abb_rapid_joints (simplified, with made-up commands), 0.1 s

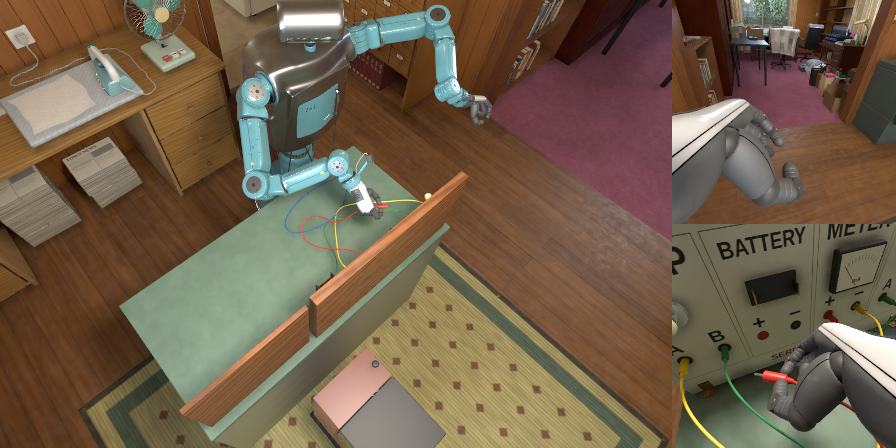R joints 64 34 -44 109 32 -82 107, 631 -135 142, 32 62 -71, 77 -61 -18, 1, tips 17 34 106, 18 57 108, 6 44 63. L joints 125 58 -125 106 -139 83 -14, 625 442 160, 70 6 -71, 7 -100 -1, 14, tips 17 -26 107, 17 -68 108, 6 -43 75. Torso joints 202. Base. Camera 1051 -796 1294, -35 38 -86, 68 74 4
T_ROB_R: MoveAbsJ [64.2,34.4,-44.4,109.4,32.4,-81.9,106.8], v10, fine, tool0;
T_ROB_R: g_MoveTo 1.0;
T_ROB_R: Set_thumb [17.3,34.3,106.2];
T_ROB_R: Set_index [18.5,56.5,108.2];
T_ROB_R: Set_middle [6.1,44.1,62.9];
T_ROB_L: MoveAbsJ [124.8,58.4,-124.6,105.8,-139.1,83.5,-14.5], v10, fine, tool0;
T_ROB_L: g_MoveTo 14.4;
T_ROB_L: Set_thumb [17.2,-26.2,106.7];
T_ROB_L: Set_index [17.3,-68.0,108.1];
T_ROB_L: Set_middle [6.3,-43.4,74.5];
Set_torso [202.2];
Set_base [0.0,0.0,0.0];

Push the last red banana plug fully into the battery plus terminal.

T_ROB_R: MoveAbsJ [64.6,29.7,-45.9,107.2,24.6,-88.4,115.4], v200, fine, tool0;
T_ROB_R: g_MoveTo 0.0;
T_ROB_R: Set_thumb [17.9,39.4,104.0];
T_ROB_R: Set_index [19.7,50.3,104.8];
T_ROB_R: Set_middle [6.1,44.1,62.8];
T_ROB_L: g_MoveTo 14.8;
T_ROB_L: Set_thumb [17.2,-25.8,106.7];
T_ROB_L: Set_index [17.3,-67.8,108.0];
T_ROB_L: Set_middle [6.3,-43.7,74.0];
Set_base [0.0,-0.1,0.0];
